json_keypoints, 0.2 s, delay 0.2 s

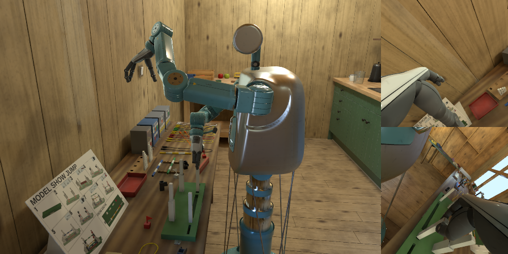R 291 74 157, 1 5 -100, 3 100 5, 1, tips 17 36 123, 16 59 125, 7 45 62. L 541 40 547, 0 0 -100, -100 0 0, 96, tips 15 12 123, 21 -106 124, 4 -106 125. Base. Camera 149 1280 725, 13 -94 -30, -99 -14 -1
{"right": {"points": [290.2, 67.3, 276.4, 290.8, 63.2, 156.0, 291.5, 84.5, 157.2], "thumb": [16.7, 35.8, 123.3], "index": [16.2, 59.2, 125.0], "middle": [6.7, 44.9, 62.3]}, "left": {"points": [540.7, 40.0, 666.8, 482.5, 40.0, 546.8, 598.5, 40.0, 546.7], "thumb": [15.2, 12.0, 123.1], "index": [21.2, -105.7, 124.2], "middle": [4.1, -106.2, 125.3]}, "base": [0.0, 0.0, 0.000]}

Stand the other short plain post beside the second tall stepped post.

{"right": {"points": [292.0, 66.2, 269.6, 292.8, 64.2, 149.2, 292.5, 84.2, 150.5], "thumb": [17.7, 49.8, 119.3], "index": [18.7, 44.9, 119.0], "middle": [6.7, 44.9, 62.2]}, "left": {"points": [540.9, 40.0, 666.7, 482.7, 40.1, 546.8, 598.7, 40.0, 546.6]}}
